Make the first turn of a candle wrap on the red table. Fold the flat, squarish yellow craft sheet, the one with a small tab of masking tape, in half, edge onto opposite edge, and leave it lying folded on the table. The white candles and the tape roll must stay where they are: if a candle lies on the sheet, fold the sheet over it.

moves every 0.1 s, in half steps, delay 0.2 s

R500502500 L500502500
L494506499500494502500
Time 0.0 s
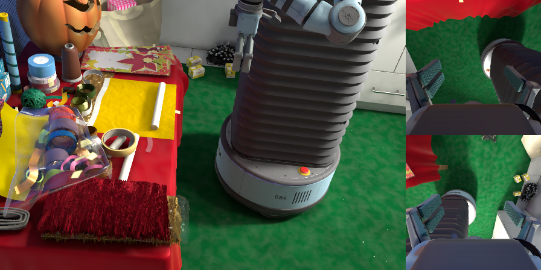C541 R508670664500600500505500600120e566630661 L548666522500600500505500600120e601622498

L488510501501486506500
L478516500501476512500
L472520498501470514496
L470522497501466516500
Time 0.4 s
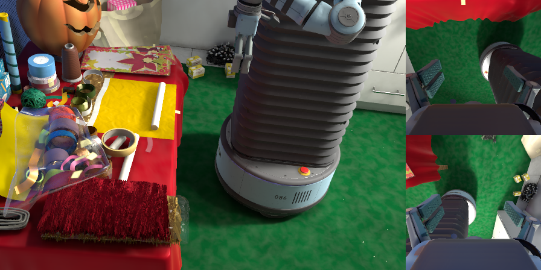C541 R508670664500600500505500600120e566630661 L545667522496600500496500600120e602622499

L468522497503464516500
L468520497503464516500
L468520495502464518496
L470520493502464518500
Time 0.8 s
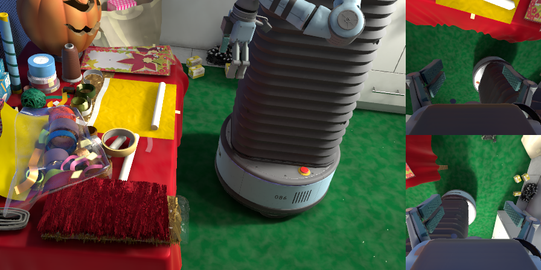C541 R508670664500600500505500600120e566630661 L538672521486599499471496596116e603625502

L472520494502464518500
L473520492502466518500
L473518492504466518496
L473518492504466520500
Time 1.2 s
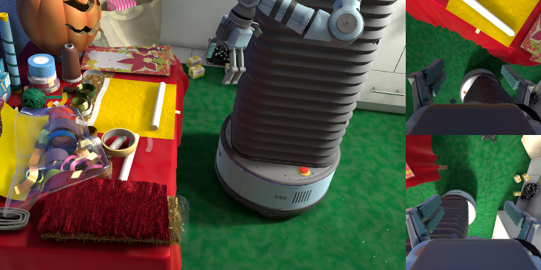C541 R508670664500600500505500600120e566630661 L532676519474596496448489585112e604628505

L475518490504466520500
L475518490504466520500
L477516490506466521496
L479516490506466521500
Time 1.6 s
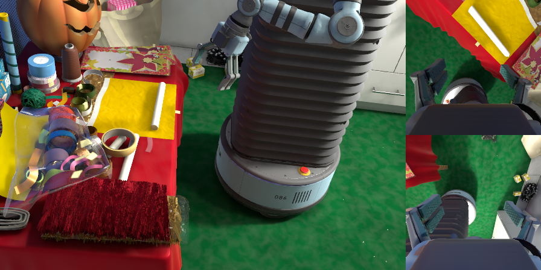C541 R508670664500600500505500600120e566630661 L526679517462592491430478568108e606631508

L479516488506468521500
L479516488506468521500
L483516490508468523496
L483516492508468523500
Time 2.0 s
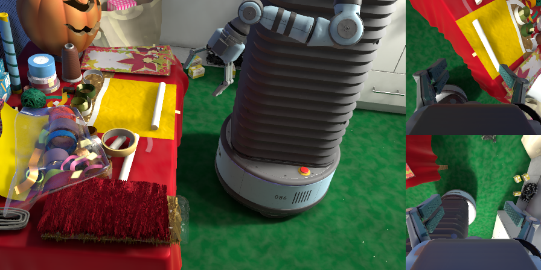C541 R508670664500600500505500600120e566630661 L522682514452587485420464549104e608634512

L485514493510470523497
L485514493510470525500
L486514495510472525497
L488514499512472525500
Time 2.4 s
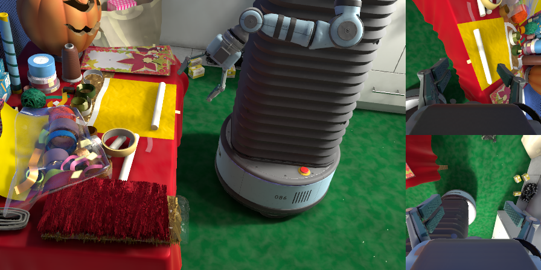C541 R508670664500600500505500600120e566630661 L518685513442579479419448527097e611636517

L490514501514474525500
L494514503514476521500
L496512506513480515500
L497508506507488509500
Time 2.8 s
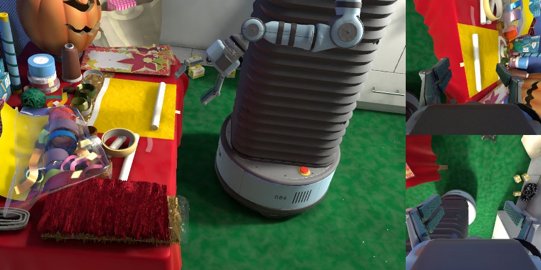C541 R508670664500600500505500600120e566630661 L516688513434571475426433506094e613639522

hold
L500504500
hold
hold
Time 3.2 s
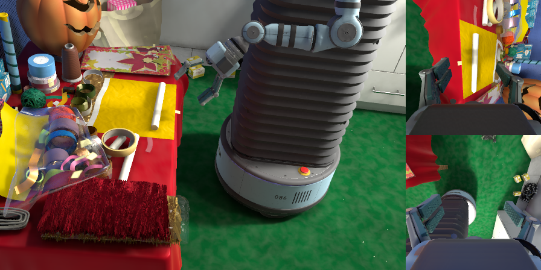C541 R508670664500600500505500600120e566630661 L515689513433569473429430500094e613640524

hold
hold
hold
L500504500
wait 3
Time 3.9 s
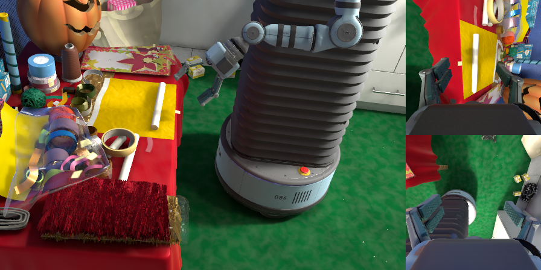C541 R508670664500600500505500600120e566630661 L515689513433569473429430500094e613640524

R500508500 L500506500
R500522500e500518500 L500520500e500516498
R500538500e500534500 L500538500e500534498
R500550500e500544500 L500550500e502544498
R500550500e500544500 L500550500e500544500
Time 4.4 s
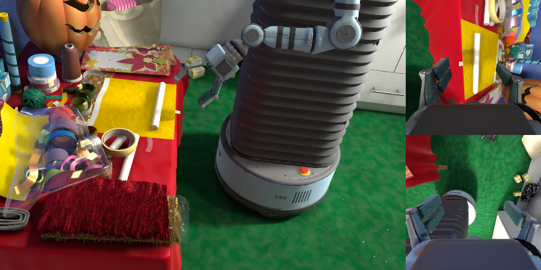C541 R508675664500600500505500600120e566634661 L515693513433569474429430500094e613643524

R500548500e500544500 L500548500e500542500
R500538500e498540500 L500540500e502540496
R500524500e496532500 L500524500e503532492
hold
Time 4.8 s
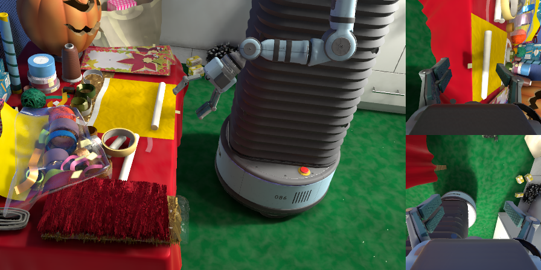C541 R508684664500600500505500600120e566643661 L515703513432569473429430500094e613652525

hold
hold
hold
hold
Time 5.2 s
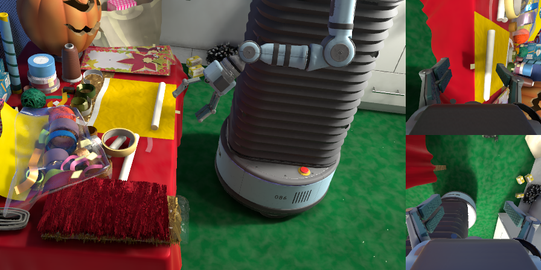C541 R508685664500600500505500600120e566645661 L515704513433569473429430500094e613654524

L494526505
L485548509
L483548507
L484534503
L482522502
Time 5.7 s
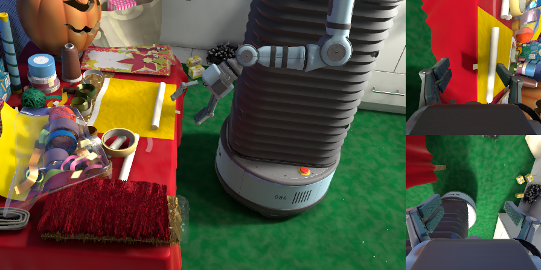C541 R508685664500600500505500600120e566645661 L513710514432569473429430500094e610656528

L478512502
L476506500
L476506500
L484512501
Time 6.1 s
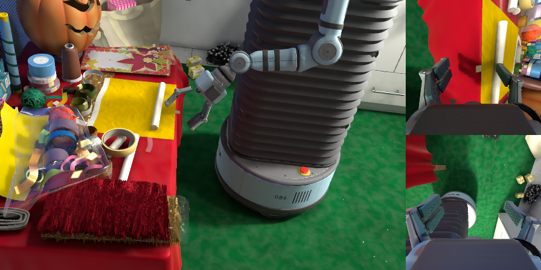C541 R508685664500600500505500600120e566645661 L509714514432569473429430500094e604657530

L496520502
L502516500
L502508500
hold
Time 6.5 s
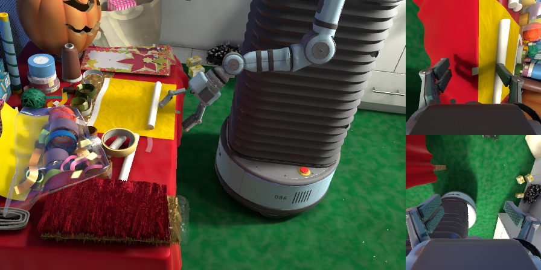C541 R508685664500600500505500600120e566645661 L506716514433569473429430500094e602657532

hold
L500506500
L500508500
L500508500
hold
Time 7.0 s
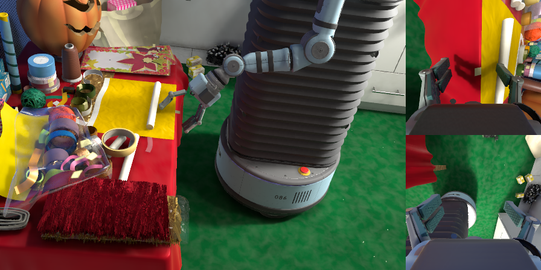C541 R508685664500600500505500600120e566645661 L506717514432569473429430500094e601658532

hold
hold
L500506500
L500508500
L500508500500500500497
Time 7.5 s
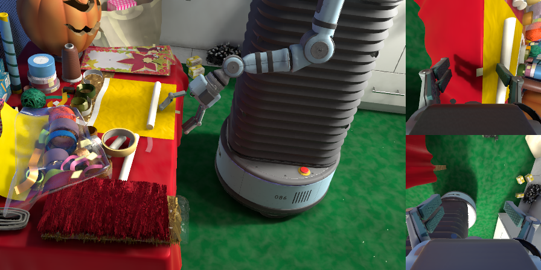C541 R508685664500600500505500600120e566645661 L506717514433569473429430500094e601658532

R500502500
hold
hold
hold
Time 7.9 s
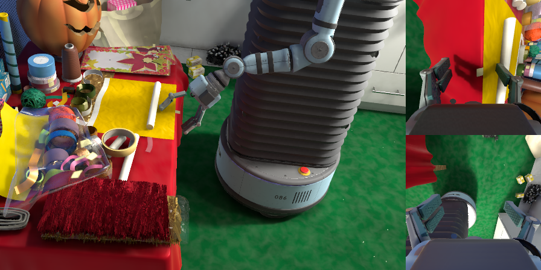C541 R508685664500600500505500600120e566645661 L506718514432568473430429500093e601658532

hold
L506510495
L513510489
L523510490
L529510494
L532510497
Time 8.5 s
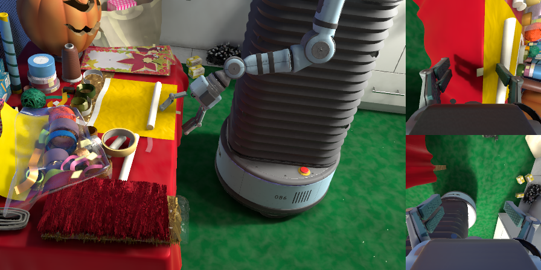C541 R508685664500600500505500600120e566645661 L507718514431568474430429500093e603657531

L536510497
L534510497
L528510498
L518508498
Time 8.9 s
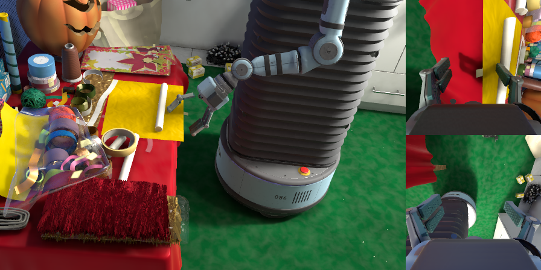C541 R508685664500600500505500600120e566645661 L514718513431568474430429500093e610657530

hold
L504510498
hold
hold
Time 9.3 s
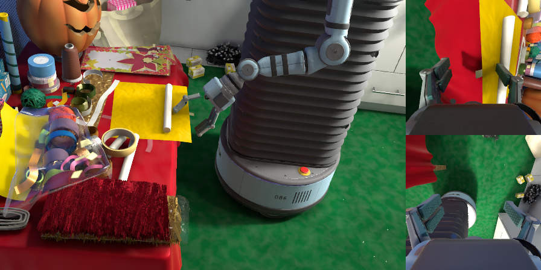C541 R508685664500600500505500600120e566645661 L516718513431568474430429500093e611657529

hold
L502498498500500496513
L500490498500498496527
L483484509500492498500
L466482521500486500500
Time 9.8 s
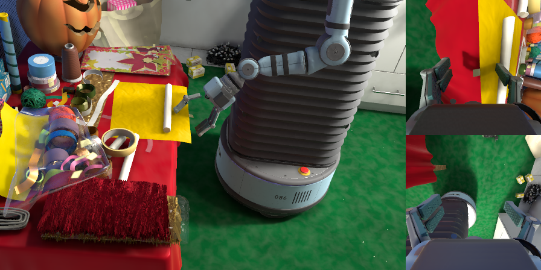C541 R508685664500600500505500600120e566645661 L517716513432569473429430499100e612656529

L445474527500488502500
L430466524
L433474514500500504500
L446486503
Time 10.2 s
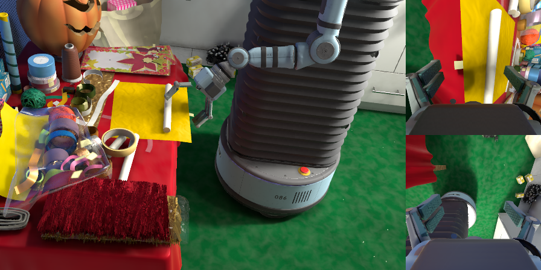C541 R508685664500600500505500600120e566645661 L506711518434568468429429494120e602658535

L466480497
L486466499500500502484
L504460502
L512462503500500500463
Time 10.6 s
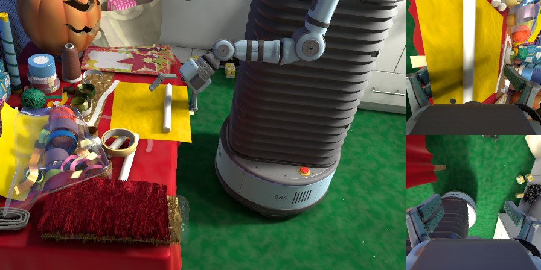C541 R508685664500600500505500600120e566645661 L498705518433567469431428494117e596658536

L508462503
L506468504500500504460
L506482504
L518506504500500502467
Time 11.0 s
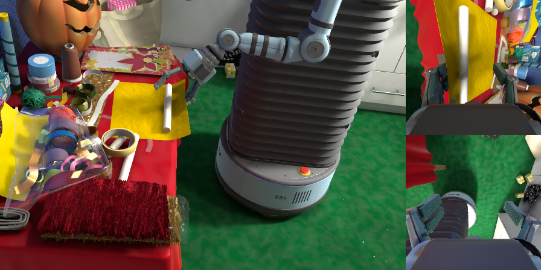C541 R508685664500600500505500600120e566645661 L501698519434568469430429494066e599658534

L524516502500500502500
L524518502500500502465
L520520502
L516518501500500500476
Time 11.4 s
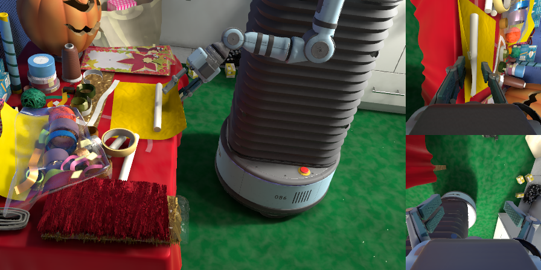C541 R508685664500600500505500600120e566645661 L505699520433567469431428495024e604658534

L514516501
L510514501
L506510501
L504504500
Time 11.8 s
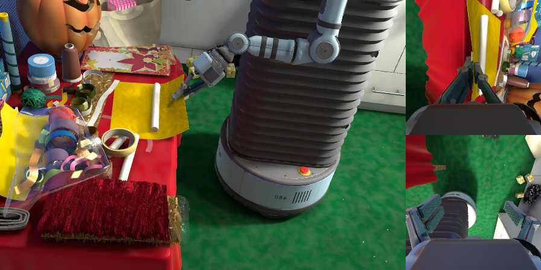C541 R508685664500600500505500600120e566645661 L508702520433567469431428495001e606658534

L508498501500502498500
L512494499
L518490500500504496500
L524488498501504494500
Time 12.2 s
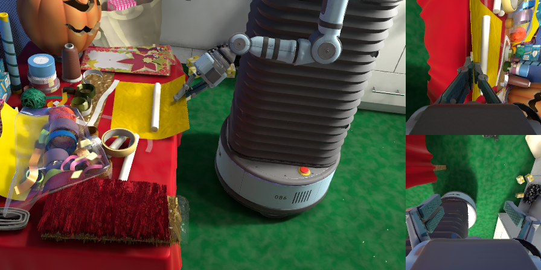C541 R508685664500600500505500600120e566645661 L510702520433568470430429495001e608658534

L528490498501504494500
L528492500501502494500
L524494500499502494500
L518496500
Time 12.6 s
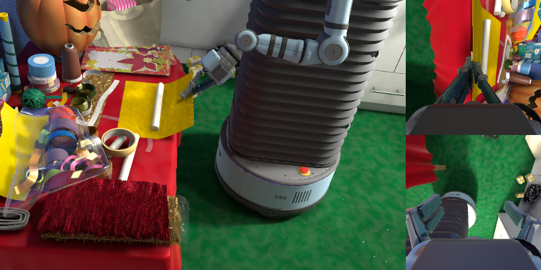C541 R508685664500600500505500600120e566645661 L515699520435571472427432497001e612657530

L510500499500500496500
hold
hold
hold
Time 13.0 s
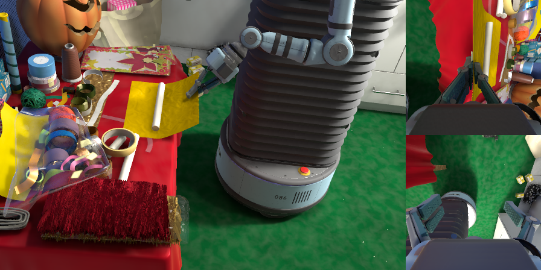C541 R508685664500600500505500600120e566645661 L518698520437572472425434497001e614656529

hold
L494486499499500492500
L486470501500500482500
L472464502501500470500
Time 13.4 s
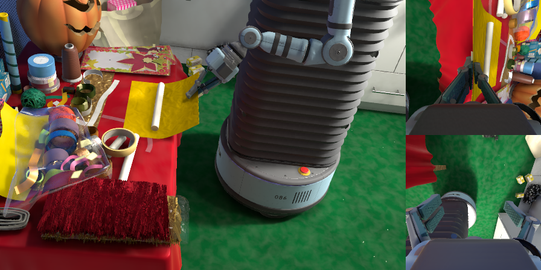C541 R508685664500600500505500600120e566645661 L517697520439574472424435497001e612656528

L458466500501502464500
L444474501501502462500
L432482502501500462500
L425490504501500466500
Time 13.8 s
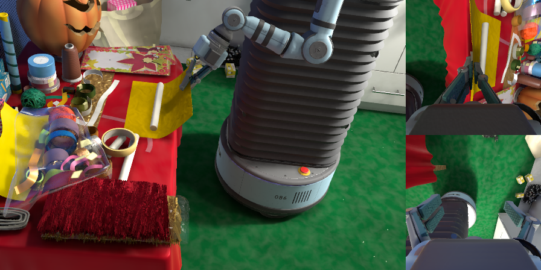C541 R508685664500600500505500600120e566645661 L509690520458586473411455498001e592655529

L421498503501502470500
L423512503500502478500
L426528502500502482500
L438546503499502490500
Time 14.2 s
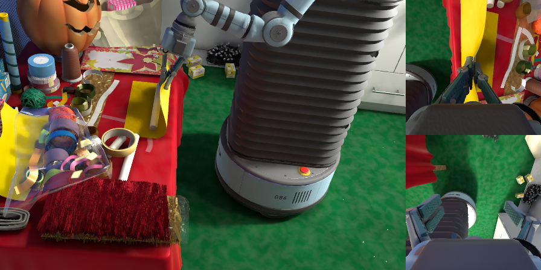C541 R508685664500600500505500600120e566645661 L493690520479594474402478498001e564645537

L448558504
L468558503500502504500
L482550502499502508500
L492540501
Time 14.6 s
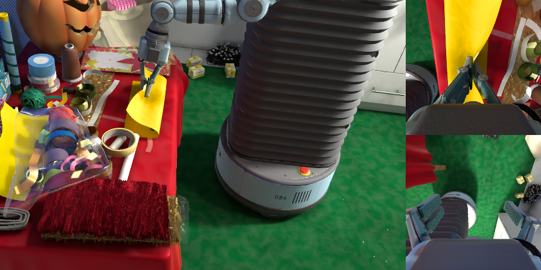C541 R508685664500600500505500600120e566645661 L482701520485595474401484499001e549633542

L496526500
L498516500
L498508500502500504500
L496508500503502514500
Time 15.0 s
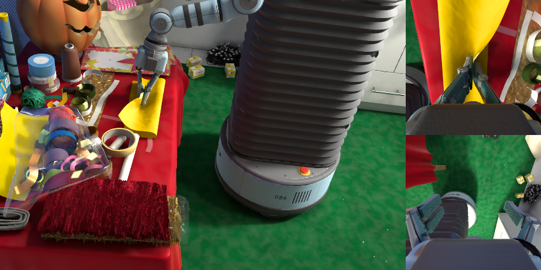C541 R508685664500600500505500600120e566645661 L481706521482595474402481499001e547630543

L492506497506502527512
L492504497507502533500
L492502497505502535523
L492504497505502535500
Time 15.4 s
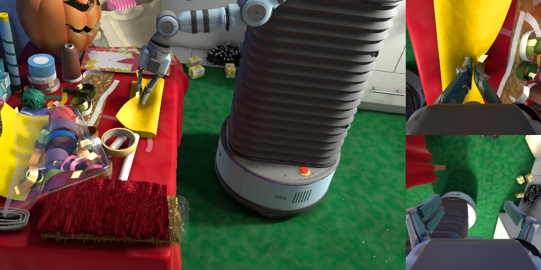C541 R508685664500600500505500600120e566645661 L480705521467592478406466499013e557641540

L492506495507504535521
L496508496507504535500
L502510496505504533500
L504510498502502520500
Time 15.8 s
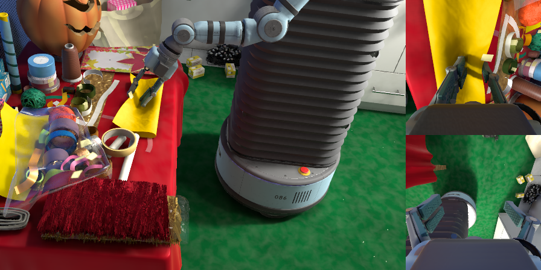C541 R508685664500600500505500600120e566645661 L479704520446582482417445499040e569648536

hold
L502510498
L504510498500500502500
L506508499
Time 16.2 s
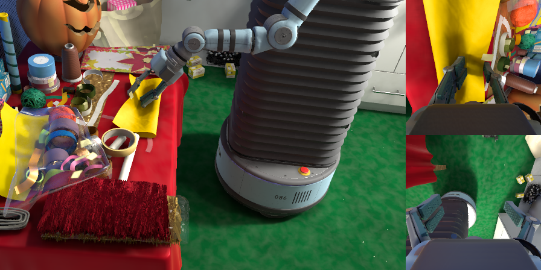C541 R508685664500600500505500600120e566645661 L479704520439577484422438499040e574651535

L508508499
hold
hold
hold
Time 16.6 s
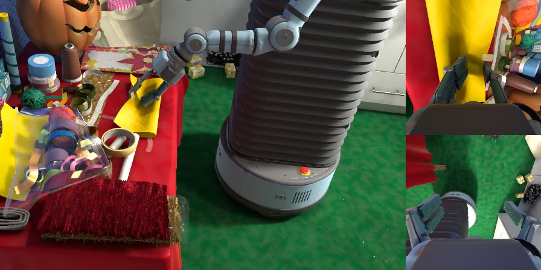C541 R508685664500600500505500600120e566645661 L480704520438577484422437499039e575651534

L502506498500500498500
L500498500499500490500
L498488500498498482500
L494476499496498474500
L496466496495498469500
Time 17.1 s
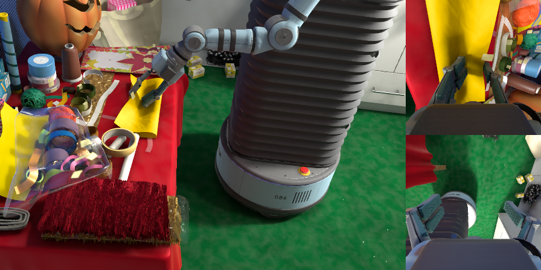C541 R508685664500600500505500600120e566645661 L480703520443581483418442499041e572650535

L503456492492496473500
L509448489492496477500
L514444481493496483500
L516450475495496488500
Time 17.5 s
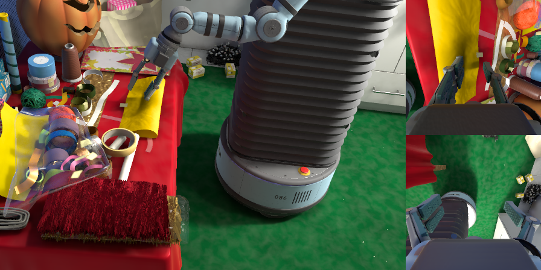C541 R508685664500600500505500600120e566645661 L481693519460589478409459500042e564645536

L511470483497498494500
hold
hold
hold
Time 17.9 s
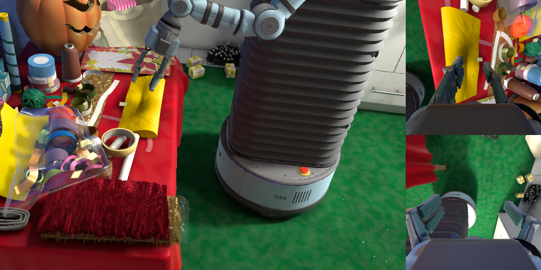C541 R508685664500600500505500600120e566645661 L483686516465590476407464499042e563643534

L511476513498500500519
L522450526500500500537
L528440530
L528442530500500498533
L522454526
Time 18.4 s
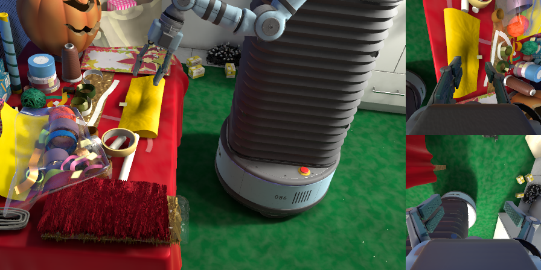C541 R508685664500600500505500600120e566645661 L486679519465590475407463500066e564645534

L516466519
L509480511
hold
hold
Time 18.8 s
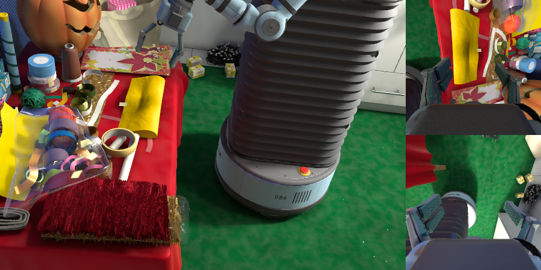C541 R508685664500600500505500600120e566645661 L490669524465590475407464500090e564645536

hold
hold
hold
hold
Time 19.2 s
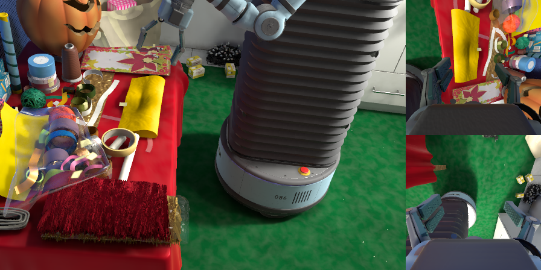C541 R508685664500600500505500600120e566645661 L490669524466591475407464500090e564645536

hold
hold
hold
hold
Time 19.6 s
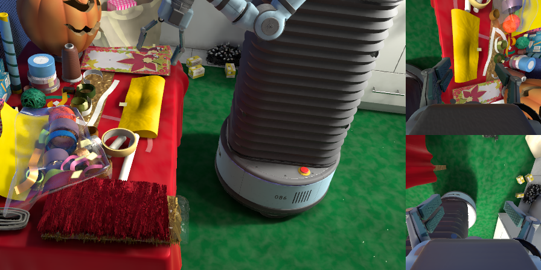C541 R508685664500600500505500600120e566645661 L490669524466591475407464500090e564645536

hold
hold
hold
hold
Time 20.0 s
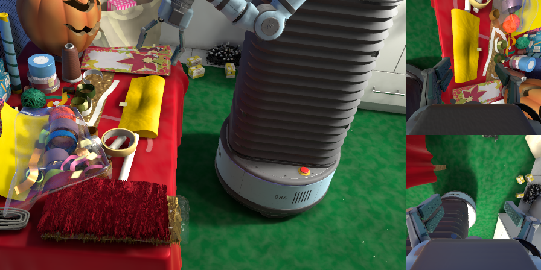C541 R508685664500600500505500600120e566645661 L490669524466591475407464499090e564645536

done
